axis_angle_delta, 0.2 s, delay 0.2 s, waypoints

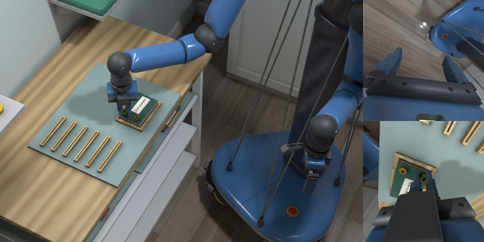R 541 -289 58, 0 0 -100, 85 -53 0, 15. L 267 282 105, 3 -1 -100, -69 -72 -1, 94. Base. Camera 1164 850 1607, -38 -50 -78, -80 61 0

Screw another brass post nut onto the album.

right position: 0.0 -0.1 0.1; rotation: 0.00 0.00 -1.00 49.2; gripper: 0.0
left position: 0.0 0.0 0.0
base: 0.0 0.0 0.0
